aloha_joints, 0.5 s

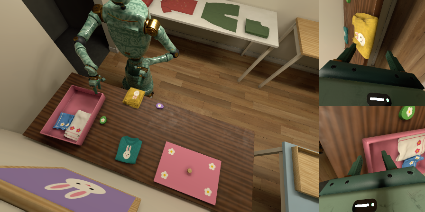R joints 84 12 -81 68 87 -90 -18, 634 -48 114, 34 6 -94, 92 18 34, 55. L joints -9 44 -33 134 -9 -68 -6, 400 233 34, 86 0 -51, -51 -1 -86, 87. Torso joints 311. Base. Camera 1054 601 1124, -41 -10 -90, -33 94 5
[-0.151, 0.763, -0.582, 2.330, -0.162, -1.183, -0.109, 0.79, 1.462, 0.212, -1.412, 1.183, 1.523, -1.576, -0.317, 0.50, 0.311, 0.000, 0.000, 0.000]

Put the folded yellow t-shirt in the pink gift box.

[-0.180, 0.752, -0.591, 2.289, -0.308, -1.102, -0.061, 0.79, 1.462, 0.212, -1.412, 1.184, 1.522, -1.576, -0.316, 0.50, 0.311, 0.000, 0.000, 0.000]
